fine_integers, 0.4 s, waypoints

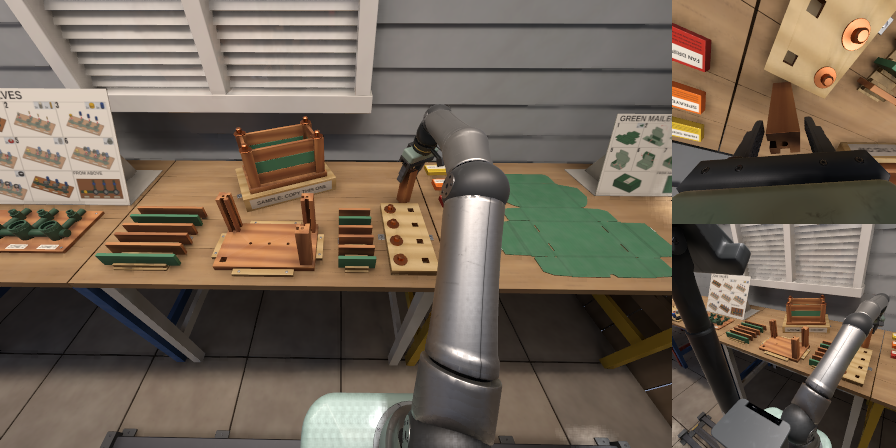R 758 -95 946, 21 13 -97, -52 85 0, 58. Base. Camera 14 151 1446, 71 1 -71, 1 -100 0
75819,-9502,94608,-7811,27906,1001,5766,0,0,0

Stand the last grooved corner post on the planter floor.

75816,-9498,94637,-7808,27906,997,2561,-1,55,0
